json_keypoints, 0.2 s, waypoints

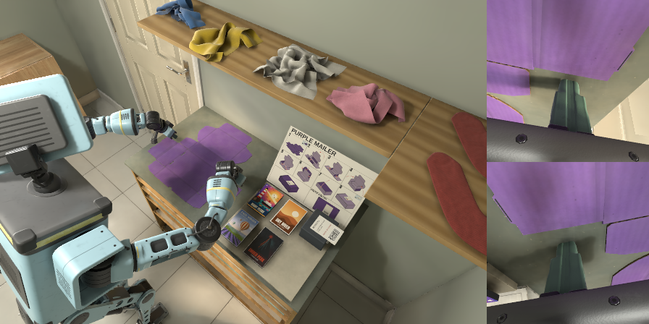R 706 -223 855, 44 1 -90, -2 100 0, 0. L 695 241 855, 45 -1 -89, 1 100 0, 0. Base. Camera 103 -748 2015, 47 40 -79, 65 -76 1
{"right": {"points": [652.9, -223.3, 962.9, 706.0, -232.6, 855.2, 705.6, -212.6, 855.1]}, "left": {"points": [640.7, 242.3, 962.4, 694.7, 251.5, 855.2, 694.6, 231.5, 855.2]}, "base": [0.0, 0.0, 0.000]}

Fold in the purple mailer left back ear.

{"right": {"points": [629.2, -223.4, 961.5, 681.1, -232.8, 853.3, 680.7, -212.8, 853.2]}, "left": {"points": [617.6, 242.3, 961.0, 670.7, 251.5, 853.3, 670.5, 231.5, 853.4]}, "base": [-0.2, -0.2, 0.000]}
